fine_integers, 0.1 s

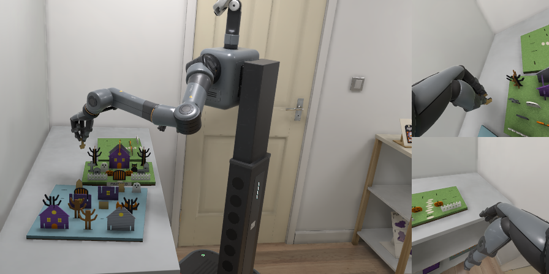R 430 -110 77, -10 52 -85, 99 2 -10, 96, tips 17 -13 122, 29 106 123, 6 107 125, -18 107 121. L 406 523 187, 6 1 -100, -99 9 -6, 0, tips 17 -40 123, 24 -53 125, 6 -53 124, -14 -43 56. Base. Camera -811 1639 764, 47 -82 -32, -85 -52 9
43036,-10966,7749,-18782,-18633,-4232,9600,1685,-1272,12193,2906,10598,12349,560,10701,12461,-1797,10680,12108,40584,52340,18720,-20787,22827,-567,0,1658,-3958,12290,2398,-5278,12500,560,-5306,12372,-1357,-4290,5615,0,0,0

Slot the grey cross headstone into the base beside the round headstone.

43035,-10964,7747,-18803,-18636,-4229,9600,1682,-1267,12195,2905,10593,12351,560,10697,12462,-1797,10676,12109,41020,50548,18892,-18970,24436,-653,7,2083,-6639,10963,2199,-3392,11605,560,-4199,11770,-1346,-4294,5606,0,1,2
